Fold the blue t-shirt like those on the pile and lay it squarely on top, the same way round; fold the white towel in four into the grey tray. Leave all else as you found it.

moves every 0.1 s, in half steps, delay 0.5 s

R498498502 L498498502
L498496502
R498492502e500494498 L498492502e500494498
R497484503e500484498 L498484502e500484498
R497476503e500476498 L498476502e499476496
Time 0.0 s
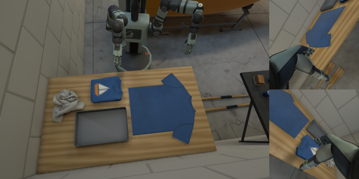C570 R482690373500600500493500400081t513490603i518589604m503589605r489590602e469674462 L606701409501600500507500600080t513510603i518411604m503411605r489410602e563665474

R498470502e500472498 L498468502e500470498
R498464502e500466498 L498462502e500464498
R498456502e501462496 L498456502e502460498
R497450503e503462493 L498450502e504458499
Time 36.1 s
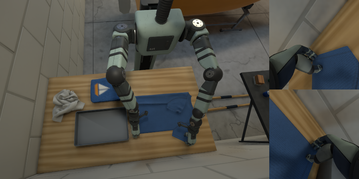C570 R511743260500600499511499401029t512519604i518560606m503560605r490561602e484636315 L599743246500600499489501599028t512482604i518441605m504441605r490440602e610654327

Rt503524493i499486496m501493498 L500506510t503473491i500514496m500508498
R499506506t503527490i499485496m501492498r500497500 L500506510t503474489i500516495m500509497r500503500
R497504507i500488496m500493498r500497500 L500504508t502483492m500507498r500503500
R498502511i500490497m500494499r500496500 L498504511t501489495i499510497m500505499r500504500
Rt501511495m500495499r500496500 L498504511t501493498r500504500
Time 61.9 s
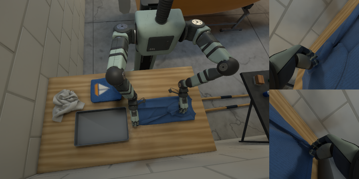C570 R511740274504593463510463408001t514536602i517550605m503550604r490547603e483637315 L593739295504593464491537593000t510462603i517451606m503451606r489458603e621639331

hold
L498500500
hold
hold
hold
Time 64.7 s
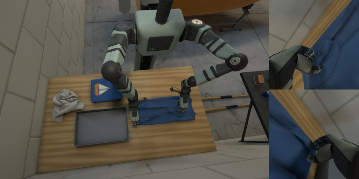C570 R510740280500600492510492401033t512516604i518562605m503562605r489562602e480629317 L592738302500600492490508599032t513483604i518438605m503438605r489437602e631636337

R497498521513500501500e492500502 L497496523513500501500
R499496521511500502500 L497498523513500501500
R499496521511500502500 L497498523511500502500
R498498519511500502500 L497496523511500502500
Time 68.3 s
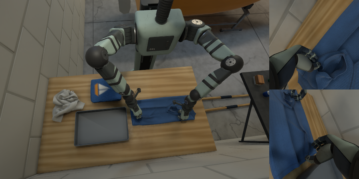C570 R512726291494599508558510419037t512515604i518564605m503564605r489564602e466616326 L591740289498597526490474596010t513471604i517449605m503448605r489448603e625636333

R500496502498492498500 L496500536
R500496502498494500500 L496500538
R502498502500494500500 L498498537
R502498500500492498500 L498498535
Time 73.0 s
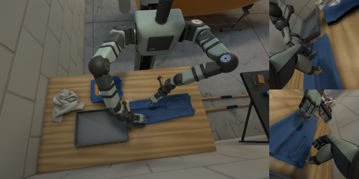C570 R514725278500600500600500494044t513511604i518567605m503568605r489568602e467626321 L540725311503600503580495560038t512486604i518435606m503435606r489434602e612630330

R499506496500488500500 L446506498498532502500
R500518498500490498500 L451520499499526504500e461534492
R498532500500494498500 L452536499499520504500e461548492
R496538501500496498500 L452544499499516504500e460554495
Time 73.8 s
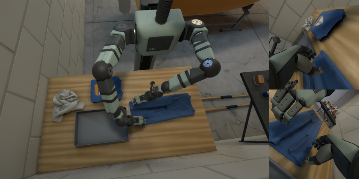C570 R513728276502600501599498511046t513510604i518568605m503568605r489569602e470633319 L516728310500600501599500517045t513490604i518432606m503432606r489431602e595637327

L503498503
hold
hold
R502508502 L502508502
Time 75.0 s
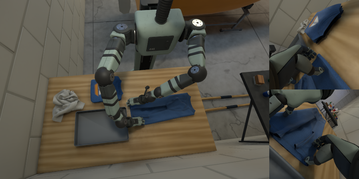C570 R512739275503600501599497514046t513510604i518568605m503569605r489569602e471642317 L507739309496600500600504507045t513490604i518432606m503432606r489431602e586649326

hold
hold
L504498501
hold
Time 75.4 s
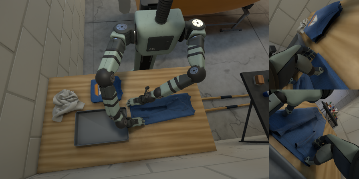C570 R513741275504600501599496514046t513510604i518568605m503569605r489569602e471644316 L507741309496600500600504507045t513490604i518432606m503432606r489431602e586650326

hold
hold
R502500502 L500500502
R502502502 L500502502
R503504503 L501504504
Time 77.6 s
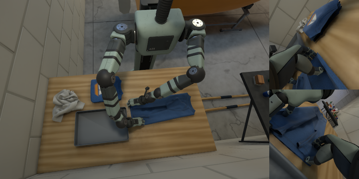C570 R513743276504600500599496514042t512513604i518567605m503568605r489566602e471646316 L507743309496600499600504507042t513488604i518433606m503433606r489435602e586651326

R501504504t500497501i500499501 Lt500499500r500504500
Ri500500501m500499501r500497500 Lt500501500m500502500r500504500
Rt500497501r500499500 L503506503r500502500
R500506502t499496501i500502500m500501501r500502500 Lt500504501i500499501m500500501r500498500
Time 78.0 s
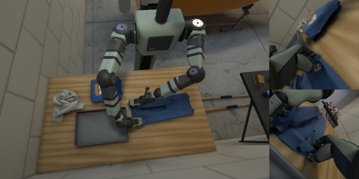C570 R513743275504600501599496514022t513526603i518559604m503562604r489560602e471646316 L507743309496600499600504507024t513476603i518441605m503438605r489440602e586651326

Ri500501500m500500501r500503500 Lr500497500
Rt499496501r500503500 Lt499505502r500496500
R500504502t499497501i500501501r500499500 Lt500503501r501500500
Rt500503500i500498500m500499500r500496500 L505506503t500497500i500504499m500502499r500505500
R501506504t501510498i500495499m500497499 Lt501491498i500508498m500504499r500506500
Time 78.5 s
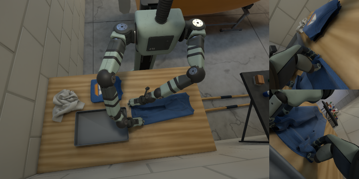C570 R513743276504600500599496514022t513524603i517557605m503560605r489556602e471647316 L507743309496600499600504507021t513475603i518442605m503441605r489444602e586651326

Rt501512497i500494499m500496499r500496500
Rt501513496i500493498m500495499 Lt501488497i500507498m500504499
R500504502t501510497i500494499r500497500 L503504503t501490497i500506499m500504499r500502500
Rt500508498i500494499m501497500 L503504503t501490497r500502500
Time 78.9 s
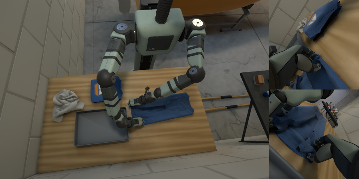C570 R514743276504600500599496514023t513523604i517558605m503559605r489558602e471647316 L507743309496600499600504507022t513476604i518442606m503441605r489441602e586651326

R500504502i500494499m501497500r500498500 Li499506499m500504500r500503500
R500506502t500507498m500496500r500498500 Lt501491497
Rt500507497i500493498m500496499r500497500 L503506503i499507498m500504499r500503500
Rt500508497m500496499 Lt501490497
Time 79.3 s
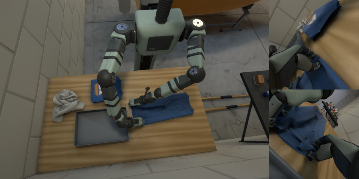C570 R514743276504600501599496514010t514532602i517553604m503556604r489554602e472647316 L508743309496600499600504507011t513470603i518448604m503444604r489447602e586651326

R501506504i499493498 L504506501i500507498m500504499
hold
Rr500498500 L505506503t501490496r500502500
Ri500493498m500497499 Lt501489496i500508498m501504499
R500504502
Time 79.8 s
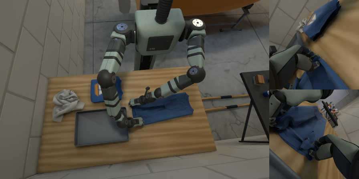C570 R514743276504600500599496514005t514535602i518552604m503553604r489551603e472647316 L508743309496600499600504507007t513468602i517450604m503447604r489450602e586652326

L506506501
R500506502t500509497 Lm500504499r500502500
Rm500497499 Li500508497m500505499
L505506503
Rm500496499 Lt502488496
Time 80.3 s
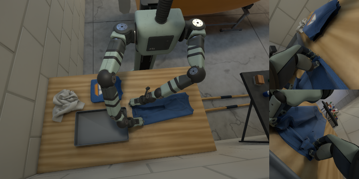C570 R514743276504600501599496514004t514535602i518551604m503552604r489549603e472647316 L508743309496600499600504507005t513467603i517450605m504448604r489452603e587651326

Ri499493498
hold
Rr500498499 Li499509497r501502499
R500504502t501510496i500492498 Lm500505498
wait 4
R501488504499500504500m500496499 L507488503500500500500
R503468503 L509470502500500502500
R509456502499500504500r501498500 L511456504
R513452505499500504500t500511496i500491497 L512452506501500504500t502487495
R516452507499500506500 L516452507499500504500
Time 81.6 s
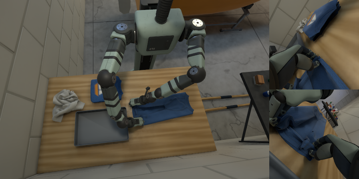C570 R515743276504600501599496514004t514534602i518550605m503551604r489548602e472647316 L508743309496600499600504507005t513467603i517450605m503449605r490453602e587651326

R518454506499500506500 L520454506499500504500
R522456507499500504500i499491497m501496499 L524456505
R526458506499500504500 L526458506501500504500
R530458507499500504500 L528460508
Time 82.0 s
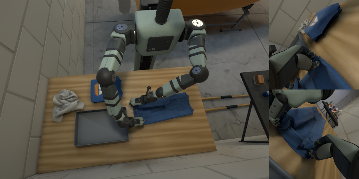C570 R515738276502600500599498514003t514535602i518550605m503550604r489548602e473641316 L509738309495600500600505507005t513467603i517450605m503450605r490454602e589647326

R533458509499500504500r500498500 L532460507501500504500e541478507
R535460510499500504500 L535460508499500504500e547478510
R539462510501500504500 L539462510e548478512
R541464509501500504500r500499499 L541464509500500502500e546476514
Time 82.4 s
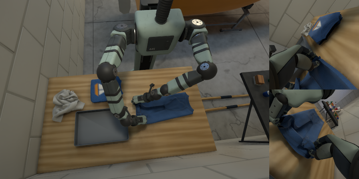C570 R519728277498600500599502514003t514535603i518550605m503550605r490547603e475631318 L513728310492600499599508507004t513467603i517450605m503450605r490454602e595639326

R543466511499500504500 L543468511501500504500
R546470512499500504500 L545470510
R548470512499500504500 L548470512499500504500
R548472512499500504500 L550474511
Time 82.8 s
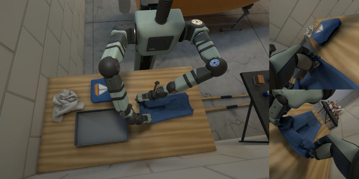C570 R525720278495600499599505514003t514535603i518550605m504550605r490547603e479624319 L519720311489599499599511507004t513467603i517450605m503450605r490454602e604634328

R552474511499500504500 L552476511501500504500
R554478512499500504500 L552478511
R552480513499500504500 L552480511498498502500
R552482513499500504500 L554484512498498502500
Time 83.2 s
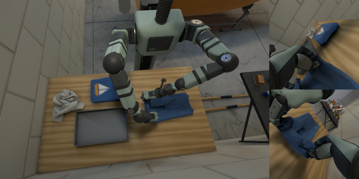C570 R534713279492600499599508514003t514535603i518550605m504550605r490546602e484618321 L528713313487599499599513507004t513467603i517450605m503450605r490454602e614628331

R555484514499500504500 L556486512501500504500
R556488514499500504500 L556488512
R552492513499500504500 L552492511500500502500
R531496509 L531496509
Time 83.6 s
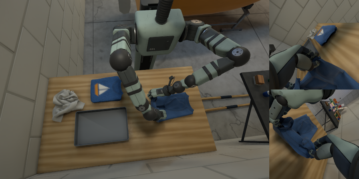C570 R545708281489599498598512514003t514535603i518550605m504550605r490546602e492615323 L539708315484599499598516508004t513467603i517450605m503450605r490454602e625625337

R509498504 L509498504
L496500501500500500500
hold
hold
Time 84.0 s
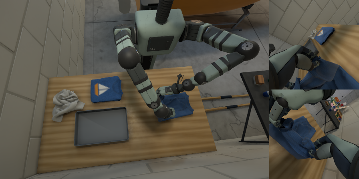C570 R557704284485599498598515514003t514535603i518550605m504550605r490546602e500614324 L551705317482598499598518508004t513467603i517450605m503450605r490454602e636623344

L501498504
hold
R497498503 L497498503
R492498502 L492498502 B501500502
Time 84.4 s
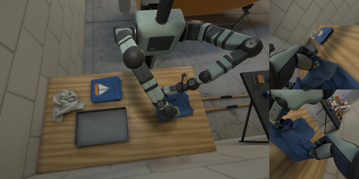C570 R561704285484599498598516513003t514535603i518550605m504550605r490546602e503614325 L556704318481598499598519508004t513467603i517450605m503450605r490454602e640623347

R486498501500502500500 L488500503500502500500 B501501505
R482498502500504500500 L486500503500504500500 B502501508
R479500505500504500500 L483498506500504500500 B503502509
R473498506500504500500 L479498507498504500500 B503502512
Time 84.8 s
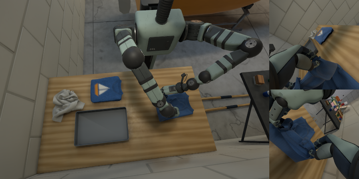C570 R561704284484599498598516514003t514535603i518550605m504550605r490546602e503614325 L555704318481598499598519508004t513467603i517450605m503450605r490454602e640623347

R468498505500506500500 L475500506500506500500e486508485 B504502514
R464498506500508500500 L473498506500506500500 B504502516
R460500505500508500500e467492499 L469498507500508500500 B505503517
R456498506500508500500 L465500508500508500500 B505504519
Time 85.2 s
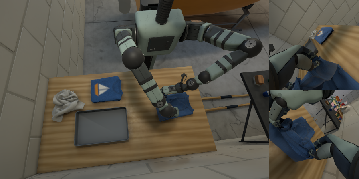C570 R561704284484599498598516513003t514535603i518550605m504550605r490546602e503614324 L555704318481598499598519508004t513467603i517450605m503450605r490454602e640623347

R455498508500508500500 L465500510500508500500 B506504521
R453500509500508500500 L463498510500508500500 B506504522
R450498507500508500500 L461498509498510500500 B506503523
R448498508500510500500 L459500509498510500500 B506504524
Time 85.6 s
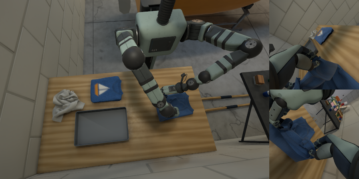C570 R560704284484599498598516513003t514535603i518550605m504550605r490546602e504611322 L555704318481598499598519508004t513467603i517450605m503450605r490454602e640624347

R446498508500510500500 L459498509500508500500 B506504524
R448498508500510500500 L459498511500508500500 B507504524
R450498507500508500500 L461500511500510500500 B507504524
R448500508500508502500 L461500509500510500500 B506504524
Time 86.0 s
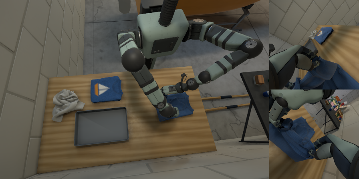C570 R561704284484599498598516513003t514535603i518550605m504550605r490546602e503608318 L555704318481598499598519508004t513467603i517450605m503450605r490454602e640623346

R450500507500510502500 L461498509500510500500 B506504523
R453498509500510500500 L461498511500508500500 B506503522
R455496508500508500500 L465498510500508500500 B506503521
R458498505500506500500 L469498507500508500500 B505503519
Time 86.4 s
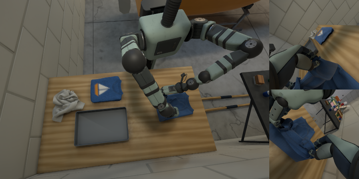C570 R560704284484599498598516513003t514535603i518550605m504550605r490546602e504605314 L555704318481598498598519508004t513467603i517450605m503450605r490454602e640623346

R463498507500506500500 L471498509498508500500 B505503517
R467500508500506500500 L473500508498506500500 B504503516
R471498507500506500500 L477498507500504502500 B504503515
R476498503500506500500 L481498506500504502500 B503502512
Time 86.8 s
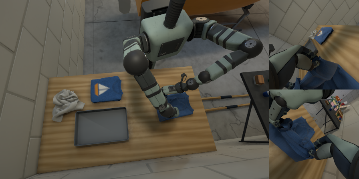C570 R560704284484599498598516513003t514535603i518550605m504550605r490546602e505602311 L555704318481598499598519508004t513467603i517450605m503450605r490454602e640623346

R481498504 L485498506500504500500 B503501509
R484500504498502500500 L487500505500504500500 B502501508
R488498503500502500500 L491500504 B501501505
R495498503 B501501503
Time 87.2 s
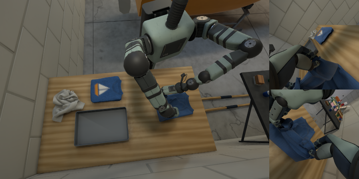C570 R560704284484599498598516514003t514535603i518550605m504550605r490546602e506600309 L555704318482598498598519508004t513467603i517450605m503450605r490454602e640623347

hold
hold
hold
hold
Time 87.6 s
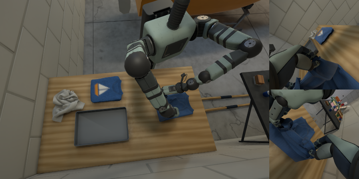C570 R561704284484599498598516514003t514535603i518550605m504550605r490546602e507599308 L555704318481598499598519508004t513467603i517450605m503450605r490454602e640624347

hold
R523494509 L520494508498500502500
R544492514498500502500 L540492513
R559496515497500505500 L555494516499500504500
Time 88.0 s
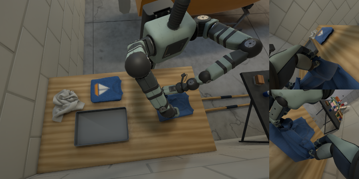C570 R561704284484599498598516514003t514535603i518550605m504550605r490546602e507599307 L555704318481598498598519509004t513467603i517450605m503450605r490454602e641624347

R558500513499500504500 L556500514499500504500
R556504512499500504500 L556506512
R552508513499500504500 L552508513500500502500
R550512513 L550510513499500504500
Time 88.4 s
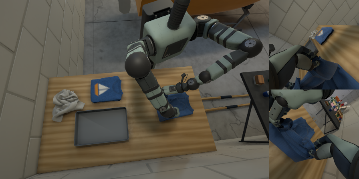C570 R562704285485599498598516514003t514535603i518550605m504550605r490546602e508599308 L556704318480598498598520508004t513467603i517450605m503450605r490454602e642624348

R550514513498500502500 L550514511
R550516513499500504500 L550518511500498502500
R548520512499500504500 L548520512501498504500
R543522511499500504500 L545522510
